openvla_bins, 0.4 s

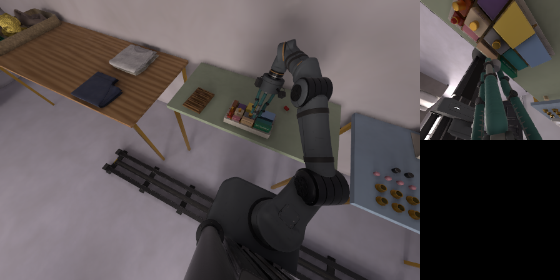R 251 -145 767, -20 70 68, 48 -53 70, 34. Base. Camera 754, 0 -46 -89

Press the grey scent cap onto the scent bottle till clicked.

117 127 142 117 149 187 54 128 128 128
